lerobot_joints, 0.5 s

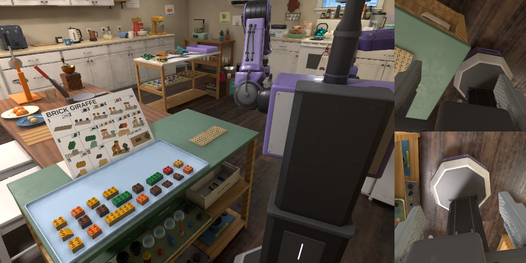R joints 137 31 72 117 100 98 -133, 358 -53 290, 0 0 -100, 0 -100 0, 94. L joints 157 5 -3 98 14 -68 16, 514 289 234, -1 0 -100, 0 -100 0, 94. Torso joints 688. Base. Camera -726 91 618, 81 36 -46, 40 -91 -2
{"right_j1.pos": 137.4, "right_j2.pos": 31.0, "right_j3.pos": 72.3, "right_j4.pos": 117.0, "right_j5.pos": 100.1, "right_j6.pos": 97.7, "right_j7.pos": -133.3, "right_grip.pos": 100, "left_j1.pos": 156.6, "left_j2.pos": 5.2, "left_j3.pos": -3.0, "left_j4.pos": 98.3, "left_j5.pos": 14.5, "left_j6.pos": -68.3, "left_j7.pos": 16.2, "left_grip.pos": 100, "t1.pos": 688.0, "forward.pos": 0.0, "left.pos": 0.0, "turn_left.pos": 0.0}

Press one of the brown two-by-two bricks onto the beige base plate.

{"right_j1.pos": 137.4, "right_j2.pos": 30.6, "right_j3.pos": 72.4, "right_j4.pos": 117.0, "right_j5.pos": 100.1, "right_j6.pos": 97.6, "right_j7.pos": -133.0, "right_grip.pos": 100, "left_j1.pos": 157.0, "left_j2.pos": 5.4, "left_j3.pos": -3.2, "left_j4.pos": 98.8, "left_j5.pos": 14.3, "left_j6.pos": -68.0, "left_j7.pos": 15.9, "left_grip.pos": 100, "t1.pos": 688.0, "forward.pos": -0.6, "left.pos": 0.0, "turn_left.pos": 5.5}
